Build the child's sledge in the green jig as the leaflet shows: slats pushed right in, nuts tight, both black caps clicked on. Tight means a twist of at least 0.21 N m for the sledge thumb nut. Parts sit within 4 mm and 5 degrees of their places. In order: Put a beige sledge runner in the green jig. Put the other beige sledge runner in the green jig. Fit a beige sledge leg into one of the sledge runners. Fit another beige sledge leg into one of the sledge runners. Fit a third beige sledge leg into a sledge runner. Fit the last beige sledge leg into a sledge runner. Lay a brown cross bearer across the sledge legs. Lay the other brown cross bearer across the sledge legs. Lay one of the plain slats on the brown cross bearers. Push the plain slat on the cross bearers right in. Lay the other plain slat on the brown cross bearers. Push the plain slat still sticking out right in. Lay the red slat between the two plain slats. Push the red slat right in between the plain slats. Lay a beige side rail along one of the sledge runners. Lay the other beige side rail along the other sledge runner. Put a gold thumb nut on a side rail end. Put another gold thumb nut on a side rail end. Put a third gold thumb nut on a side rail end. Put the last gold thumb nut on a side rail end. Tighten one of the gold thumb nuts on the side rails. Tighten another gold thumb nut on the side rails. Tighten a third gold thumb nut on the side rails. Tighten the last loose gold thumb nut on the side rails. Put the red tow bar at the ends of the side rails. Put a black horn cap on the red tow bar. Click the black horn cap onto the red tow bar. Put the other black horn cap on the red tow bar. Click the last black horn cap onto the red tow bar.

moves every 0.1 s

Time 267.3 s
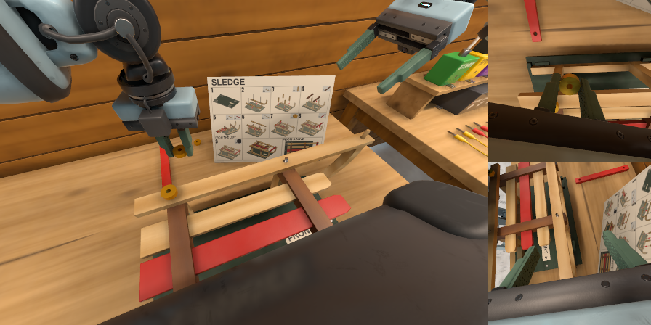C553 R555537330433570476466500594095e631528284 L466564306500600501600500507028e403510261 E480552

hold
hold
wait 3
L500501500
hold
hold
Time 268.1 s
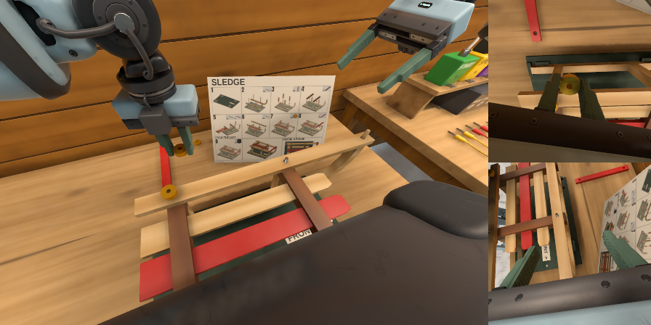C553 R555537330433570476466500594095e631528284 L467564306500600501600500507028e404510261 E480552

hold
B499498497
B496493490
B493485480
B490478469
B487473461
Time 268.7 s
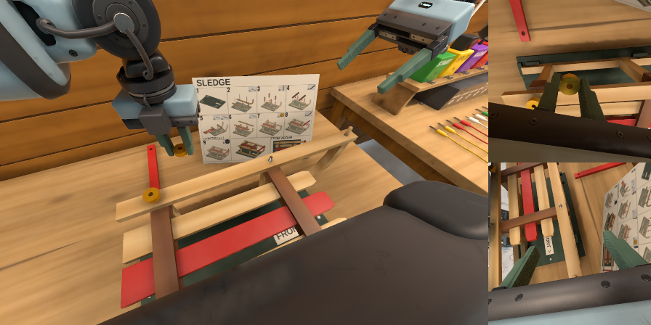C553 R555537330433570476466500594095e631528284 L467564306501600501600499507028e404510261 E480552

B485470458
B485469457
B486471458
L500500500 B488474462
B490479470
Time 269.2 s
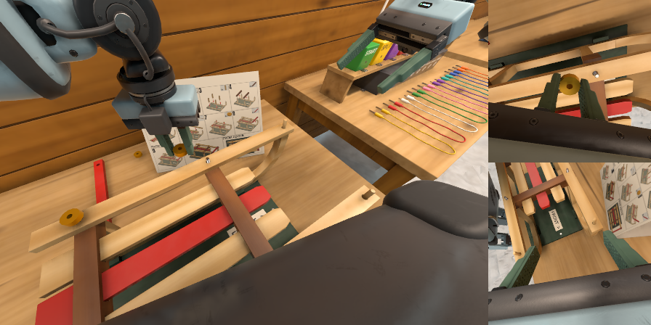C553 R555537330432570476466500594095e630528284 L466564306500600501600500507028e403510261 E480552

B493486479
B497494490
hold
hold
hold
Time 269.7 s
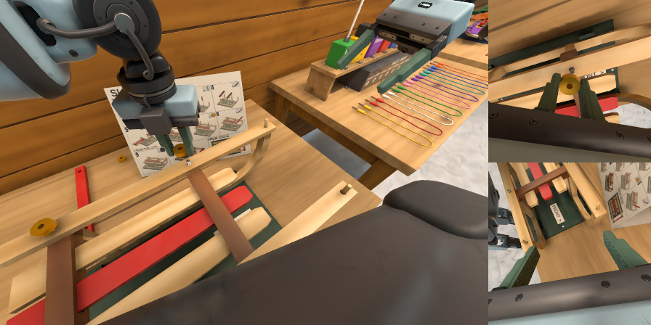C553 R555537330433570476466500594095e631528284 L467564306501600501600499507028e404510261 E480552

hold
L504509501
L504518502
L503518502
L501512501
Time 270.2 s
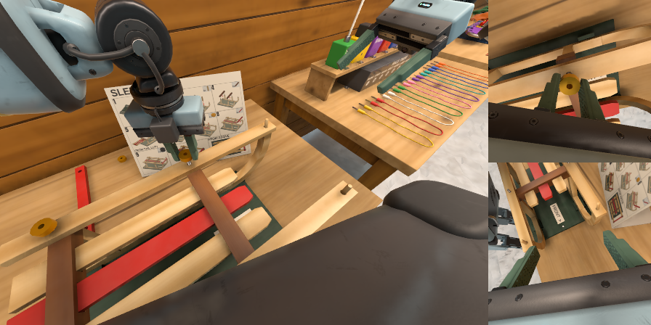C553 R555537330433570476466500594095e631528284 L468569307500600501600500507028e404512263 E480552

L500509500
L500506500
L500505500
L500505500499501500500
hold
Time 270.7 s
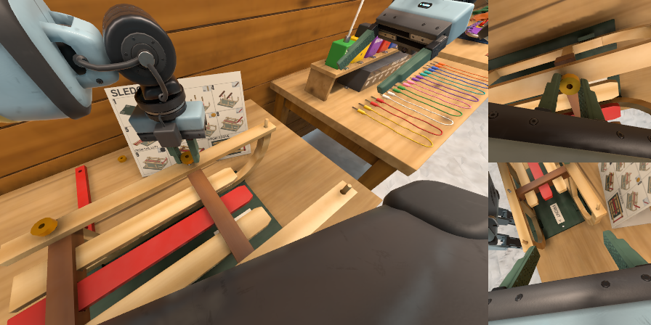C553 R555537330433570476466500594095e631528284 L468572307500600501600500507027e404513263 E480552

hold
L500502501
L499499501
L499498500
L499498500499500500500
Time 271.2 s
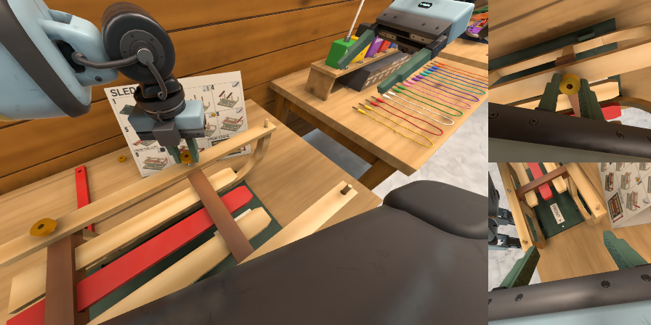C553 R555537330433570476466500594095e631528284 L468571307500600500600500506027e404513263 E480552

L499500500
L500502500
L500504500
L500504500
hold
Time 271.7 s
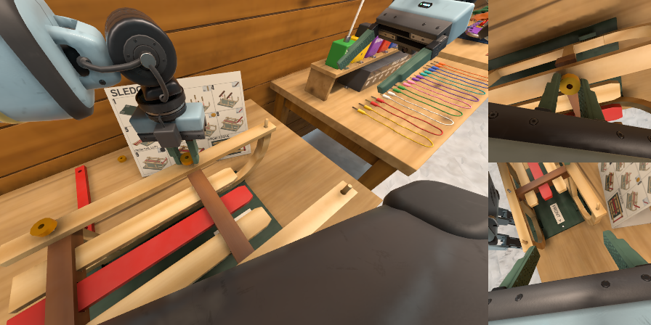C553 R555537330433570476466500594095e631528284 L468573307500600499600500506027e404514263 E480552

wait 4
L499499500
hold
hold
hold
L500501500
L501503500499500500517
